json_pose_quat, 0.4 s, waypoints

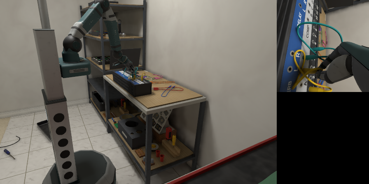R 554 88 948, 41 -34 -84, 71 70 6, 0, tips 15 39 125, 17 55 126, 6 44 67. Base. Camera -189 -1230 1339, 48 80 -35, 86 -51 0
{"arm": {"position": [0.554, 0.088, 0.948], "rotation": [0.268, 0.377, 0.883, -0.078], "gripper": 0.000, "thumb": [0.015, 0.039, 0.125], "index": [0.017, 0.055, 0.126], "middle": [0.006, 0.044, 0.067]}, "base": [0.000, 0.000, 0.000]}

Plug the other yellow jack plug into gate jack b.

{"arm": {"position": [0.554, 0.086, 0.942], "rotation": [0.265, 0.375, 0.884, -0.083], "gripper": 0.009, "thumb": [0.015, 0.031, 0.124], "index": [0.015, 0.066, 0.124], "middle": [0.006, 0.043, 0.075]}}
